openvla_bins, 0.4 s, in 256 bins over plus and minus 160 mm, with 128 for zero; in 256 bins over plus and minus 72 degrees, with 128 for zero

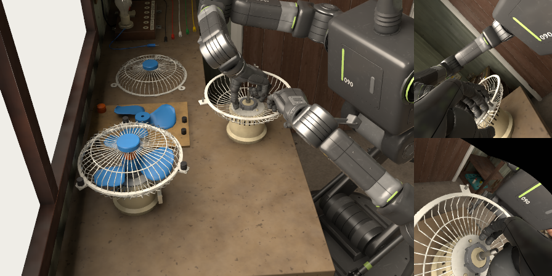R 113 -103 1316, 2 77 64, 86 -34 38, 62, tips 15 8 124, 23 85 125, 6 85 126, -10 40 66, -21 39 59. L 199 -54 1204, -16 35 92, 8 94 -34, 25, tips 15 -27 125, 21 -67 125, 4 -67 125, -12 -68 121, -27 -69 109. Base. Camera 1698, -1 -77 -64

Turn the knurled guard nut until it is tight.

128 128 128 128 125 125 166 128 128 128 128 128 128 128 128 128 128 128 128 128 128 128 128 128 129 128 128 128 67 128 128 128 128 128 128 128 128 128 128 128 128 128 128 128 128 128 128
